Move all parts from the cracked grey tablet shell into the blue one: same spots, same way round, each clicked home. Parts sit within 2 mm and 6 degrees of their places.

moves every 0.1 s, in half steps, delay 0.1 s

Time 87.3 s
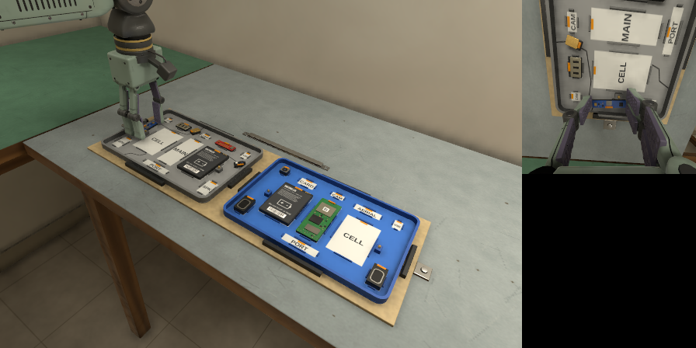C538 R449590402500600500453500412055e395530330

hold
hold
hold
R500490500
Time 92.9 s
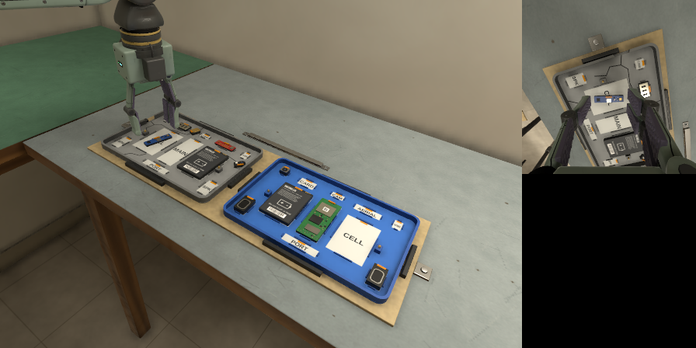C538 R456585394500600500574500567059e395522327

hold
hold
R499506498500500500504
R499514498
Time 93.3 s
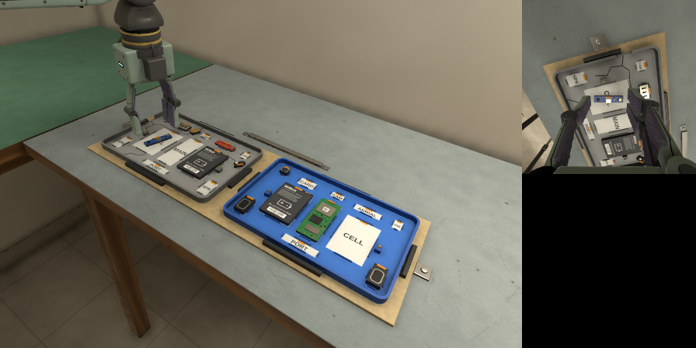C538 R456585394500600500574500568059e395522327

R500518500
R500518500
R502518499
R500516500
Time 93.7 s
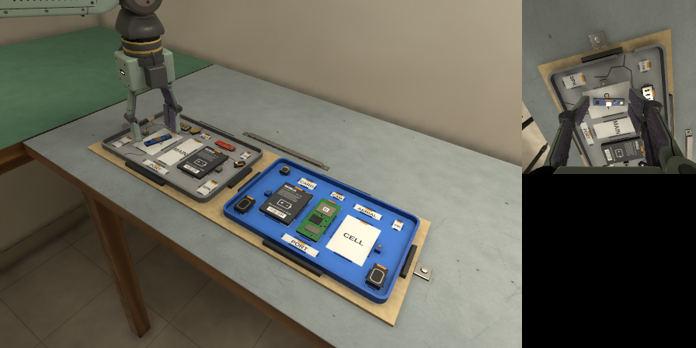C538 R456588394500600500574500568063e395524327

R500510500
hold
hold
R500498500500500500481
hold
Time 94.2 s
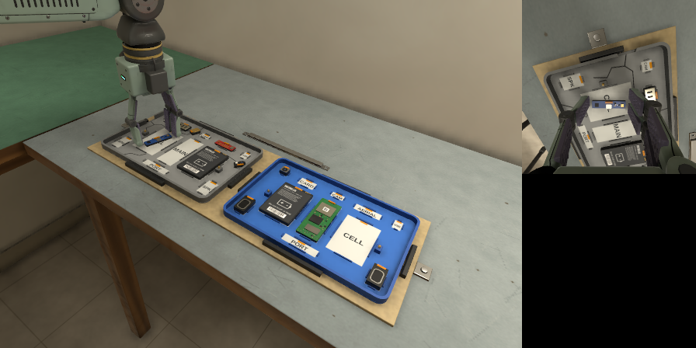C538 R456590394500600500574500568063e395525328

hold
hold
hold
hold
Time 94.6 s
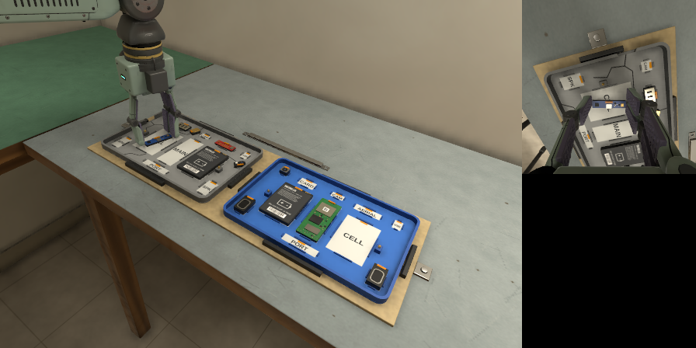C538 R456590394500600500574500568055e395525328

R500498500
R500482500
R501466497
R511468490500506500500
